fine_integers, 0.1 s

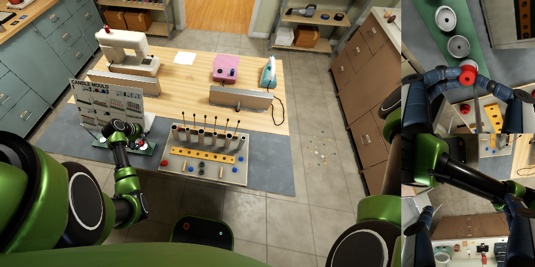R 234 -342 1587, 0 0 -100, 100 0 0, 126, tips 0 -75 146, 12 74 147, -12 74 147. L 480 419 921, -2 1 -100, 89 -46 -2, 20, tips 0 19 129, 12 -19 130, -12 -18 130. Base. Head 10 59. Camera 101 12 1769, 51 9 -86, 18 -98 0
23366,-34226,158729,-22205,-22199,55,12610,0,-7483,14560,1151,7361,14675,-1152,7361,14675,48047,41857,92139,-26705,-16211,219,2012,0,1871,12877,1151,-1862,13027,-1152,-1838,13046,0,0,0,1824,10258

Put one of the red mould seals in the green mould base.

23402,-34249,158714,-22215,-22195,55,12610,0,-7483,14560,1151,7360,14675,-1151,7360,14675,48057,41815,91310,-26701,-16229,139,512,0,1408,12685,1151,-1441,12864,-1151,-1338,12746,-7,-1,-1,1814,10256
